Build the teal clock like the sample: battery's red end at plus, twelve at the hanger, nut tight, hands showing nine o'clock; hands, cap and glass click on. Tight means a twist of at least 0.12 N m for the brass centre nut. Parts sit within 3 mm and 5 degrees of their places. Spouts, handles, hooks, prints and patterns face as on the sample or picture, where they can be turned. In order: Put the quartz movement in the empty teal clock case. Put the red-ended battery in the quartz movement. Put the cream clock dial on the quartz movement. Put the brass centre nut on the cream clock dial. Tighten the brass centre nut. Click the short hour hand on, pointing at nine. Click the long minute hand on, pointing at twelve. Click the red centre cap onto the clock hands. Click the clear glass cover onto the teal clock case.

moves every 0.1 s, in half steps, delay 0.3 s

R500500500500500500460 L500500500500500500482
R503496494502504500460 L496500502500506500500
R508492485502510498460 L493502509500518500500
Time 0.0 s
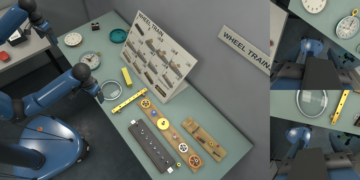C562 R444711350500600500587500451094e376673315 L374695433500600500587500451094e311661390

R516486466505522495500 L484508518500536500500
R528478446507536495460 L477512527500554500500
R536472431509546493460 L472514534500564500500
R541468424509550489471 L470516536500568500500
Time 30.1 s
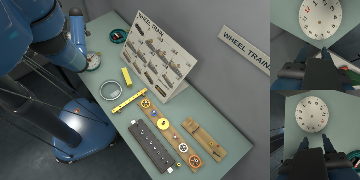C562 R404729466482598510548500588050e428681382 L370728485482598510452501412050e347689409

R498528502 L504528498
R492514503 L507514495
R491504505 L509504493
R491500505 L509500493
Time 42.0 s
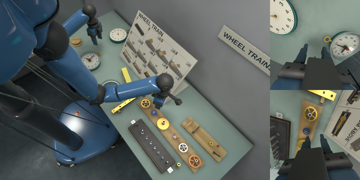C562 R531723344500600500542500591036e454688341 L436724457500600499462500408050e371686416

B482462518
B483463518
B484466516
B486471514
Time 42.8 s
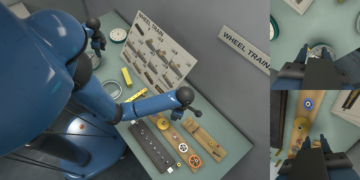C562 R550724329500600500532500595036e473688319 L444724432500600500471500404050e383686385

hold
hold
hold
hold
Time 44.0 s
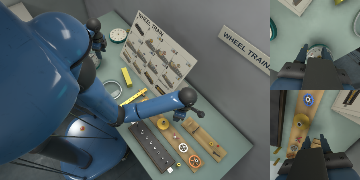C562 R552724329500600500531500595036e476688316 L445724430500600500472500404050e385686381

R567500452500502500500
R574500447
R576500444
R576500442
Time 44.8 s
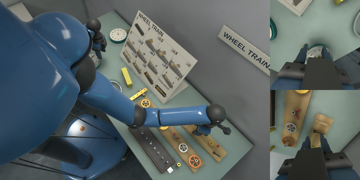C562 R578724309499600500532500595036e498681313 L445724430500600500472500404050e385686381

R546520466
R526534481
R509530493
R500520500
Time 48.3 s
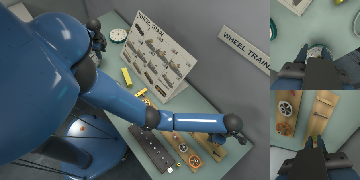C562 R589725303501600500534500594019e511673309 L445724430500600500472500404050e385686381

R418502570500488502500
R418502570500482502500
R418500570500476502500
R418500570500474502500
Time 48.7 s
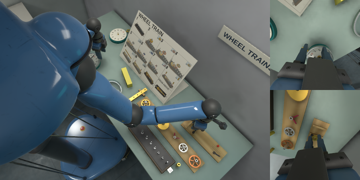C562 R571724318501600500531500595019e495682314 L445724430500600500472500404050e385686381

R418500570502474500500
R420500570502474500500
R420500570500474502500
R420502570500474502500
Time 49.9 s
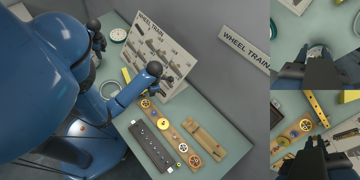C562 R518724364501600499475501597019e461689314 L445724430500600500472500404050e385686381

R426500568500476502500
R436500556500480502500
R449500545502484502500
R465500530502490502500
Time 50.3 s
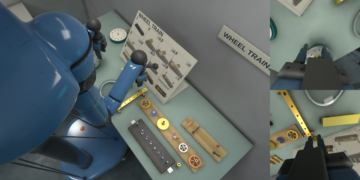C562 R501724379500600499457501590019e460689314 L445724430500600500472500404050e385686381

R480500519500494500500
R491500509
hold
hold
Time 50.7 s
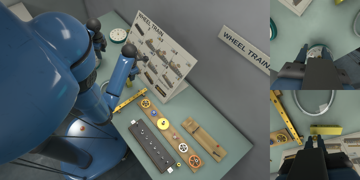C562 R491724387500600500448500585019e461689317 L445724430500600500472500404050e385686381

R500498500 B500501501
B504508505
B511521514
B518535523
B522544529
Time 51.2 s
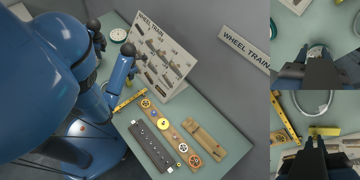C562 R490724389500600500447500585019e461689318 L444724430500600500472500404050e385686381

B523548531
B522546530
B518537525
B511523516
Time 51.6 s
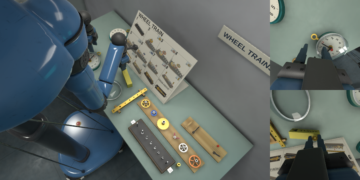C562 R475724409500600500441500581019e453689334 L426724447500600500479500402050e372686392

B503508506
hold
hold
hold
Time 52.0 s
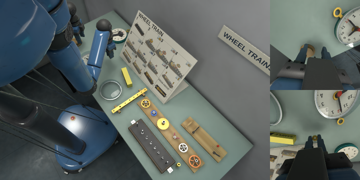C562 R458724428501600499436501577019e441689353 L407724463501600499486499401050e356686405

hold
hold
hold
hold
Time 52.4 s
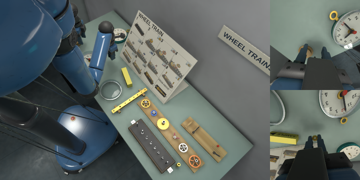C562 R461724425500600500436500577019e441689352 L410723460500600500486500401050e356686404

hold
hold
R501500510500498500500 L513500506499500494500
R501500526500494500500 L526500515499500488500
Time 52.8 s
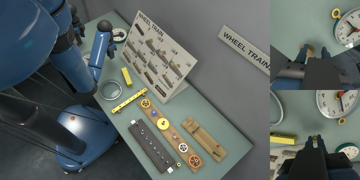C562 R459724426500600500436501577019e441689352 L408724461500600500486500401050e356686405

R504498550500490500500 L548500528495502478500
R509500569500486500500 L571500540494502468500
R513500587500482500500 L591498549495502460500
R514500595500480500500 L599498552494502454500
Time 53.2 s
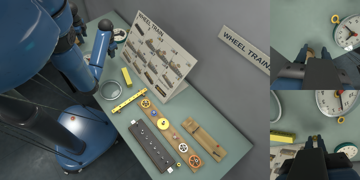C562 R460724430500600500434500575019e442689355 L413724463507600499485500401050e357685406

R512498597500478500500 L603496554492502453500
R510498598502478500500 L601494554492502453500
R512498597502480500500 L597492553492502455500
R512498597502480500500 L589496550493502457500
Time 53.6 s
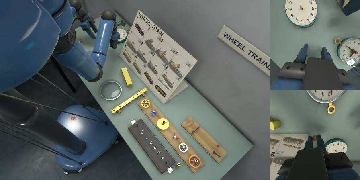C562 R463724449500600499424501565019e445686372 L433724474536593494484500401050e362682414

R511498593502480500500 L567512536496502464500
R511500587502482500500 L543528521497500472500
R509502571502484500500 L519530508498500480500
R506506552502488500500 L504522501498500486500
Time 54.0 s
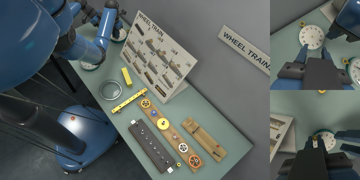C562 R465724471500600499415501552019e449678391 L453723485564576487482499402050e368674426

R503510528502492500500 L498518498
R501512508 L500516498
R500508500500498500500 L502516498
R500504498 L502514498
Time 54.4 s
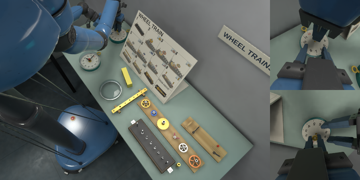C562 R467725485500600499409500542019e451668406 L457729487573567486481500402050e370671431

L500510500
L500508500
hold
L498504496
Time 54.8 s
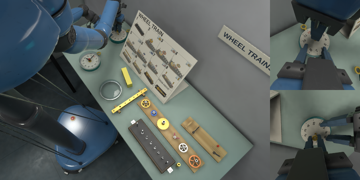C562 R467727485500600499409500541019e452666407 L457732487573567486481500402050e371670432

hold
hold
R500506502
R498512502
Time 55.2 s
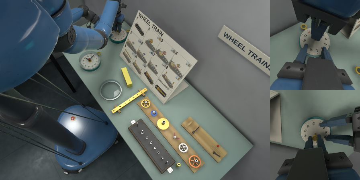C562 R467727485500600499409500541019e452666407 L457733487573566486481500402050e371670432

R498518502
R498520500
R500516500502500500500
R500512500
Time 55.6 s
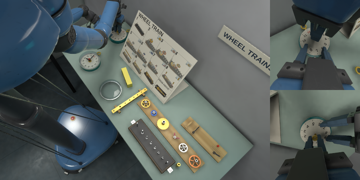C562 R467729485500600499409500541019e452666407 L457733487573566486481500402050e371670432

R500508500
R500504500
R500504500
R500502502
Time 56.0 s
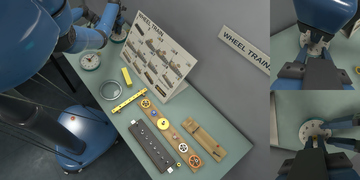C562 R466732485500600500409500541019e451666407 L457733487573566486481500402050e371670432

hold
R498502500
R500502498
R500500496
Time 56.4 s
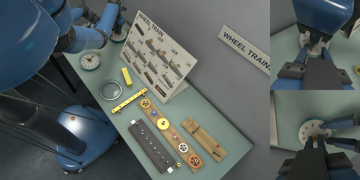C562 R466732486500600500409500541019e451666407 L457733487573566486481500402050e371670432

R502500498
R502500498
hold
R502500500
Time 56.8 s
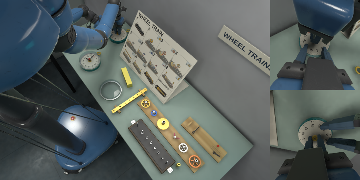C562 R466733486500600500409500541019e451667407 L457733487573566486481500402050e371670432

R502506500
R500510500
hold
hold
hold
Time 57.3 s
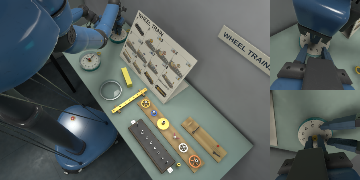C562 R466734486500600500409500541019e451666407 L457733487573566486481500402050e371670432

R502504498500546500500
R502504498500592500500
R500504500498610500500
R500504500498610500500
R500504500500610500500
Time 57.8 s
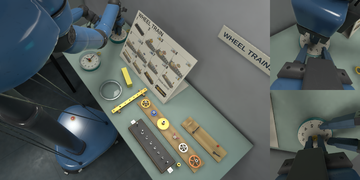C562 R466734486500600500415500553019e451666407 L457733487573566486481500402050e371670432

R500504500500612500500
R500504500500612500500
R500504502500610500500
R498504502500610500500
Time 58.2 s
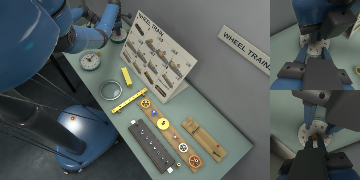C562 R467734485500600500481500598019e452666408 L457733487573566486481500402050e371670432

R500504502500610500500
R500504502502612500500
R500504502502612500500
R500504504500610500500
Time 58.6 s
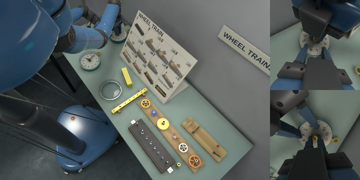C562 R467734485500600499560500580019e452666408 L457733487573567486481500402050e371670432

R500504504500610500500
R500504504502610500500
R502504504502610500500
R502502504500612500500
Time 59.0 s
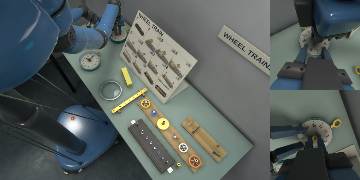C562 R466734485500600499600500499019e451666408 L457733487573567486481500402050e371670432

R502502504500612500500
R502502504502612500500
R502502502502610498500
R504502501500610498500
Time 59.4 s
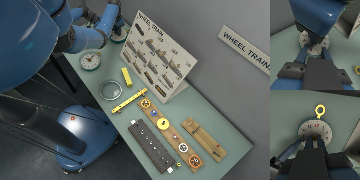C562 R466734485500600499574500433019e451666408 L457733487573566486481500402050e371670432

R504502501500612500500
R504502501500612500500
R504502501500610500500
R504502500500610498500
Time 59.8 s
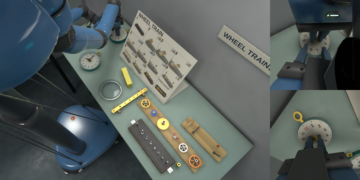C562 R466734485500600500501500400019e451666408 L457733487573566486481500402050e371670432

R504502500500612498500
R504502500500612500500
R502502500500604500510
R502504498500564500507
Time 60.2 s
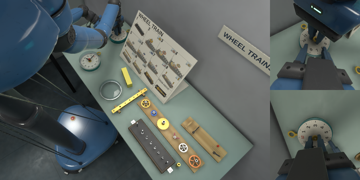C562 R466734486500600500426500432019e451666408 L457733487573566486481500402050e371670432

R502504498500522500500
hold
R502504500500494500500
R500500500500456500500
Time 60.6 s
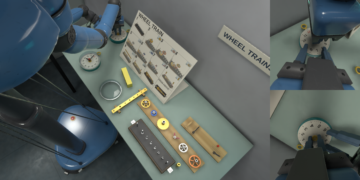C562 R466734486500600500400500495019e452666408 L457733487573566486481500402050e371670432

R500498500500418500500
R498500500500402500500
R500500500500398500500
R500500502500396500500
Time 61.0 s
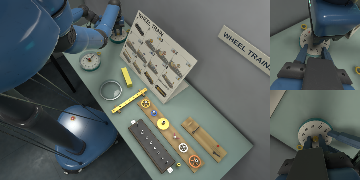C562 R467734485500600500403500474026e452666407 L457733487573566486481500402050e371670432

R500500502500396500500
R500500500500398500500
R500500500500398500500
R500500500500398500500
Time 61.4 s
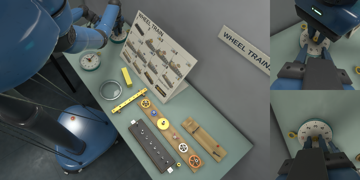C562 R466734485500600500449500414026e452666408 L457733487573566486481500402050e371670432

R500500500500398500500
R500500500500398500500
R500500500500398500500
R500500500500396500500
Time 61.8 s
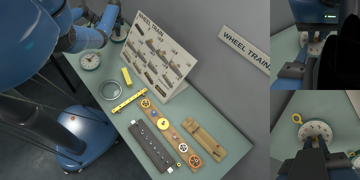C562 R466734485500600500515500401026e452666408 L457733487573566486481500402050e371670432

R500500500500396500500
R500500500500398500500
R500500500500398500500
R500500500500398498500
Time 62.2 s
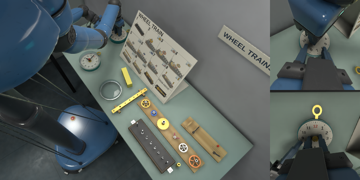C562 R466734485500600500580500440026e452666408 L457733487573566486481500402050e371670432

R500500500500398498500
R500500500500398500500
R500498500500398500500
R502498500500396500500
